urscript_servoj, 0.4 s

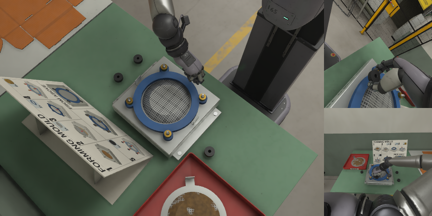R joints 126 60 34 124 -52 -35 -60, 366 -103 113, 0 -1 -100, 0 100 -1, 26, tips 12 20 104, 20 58 105, 6 58 105, -8 35 48. Torso joints 805. Base. Camera 768 176 991, -27 -29 -92, -68 74 -3
servoj([2.2037, 1.0407, 0.5945, 2.1673, -0.9026, -0.6139, -1.0469])
rq_move(173)
set_thumb([0.012, 0.020, 0.104])
set_index([0.020, 0.058, 0.105])
set_middle([0.006, 0.058, 0.105])
set_ring([-0.008, 0.035, 0.048])
set_torso([0.805])
set_base([0.000, 0.000, 0.0000])

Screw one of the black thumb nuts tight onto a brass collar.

servoj([1.9625, 0.7223, 0.8663, 1.6745, -0.6339, -0.7546, -1.1950])
rq_move(221)
set_thumb([0.014, 0.033, 0.101])
set_index([0.019, 0.049, 0.103])
set_middle([0.005, 0.052, 0.103])
set_ring([-0.008, 0.036, 0.047])
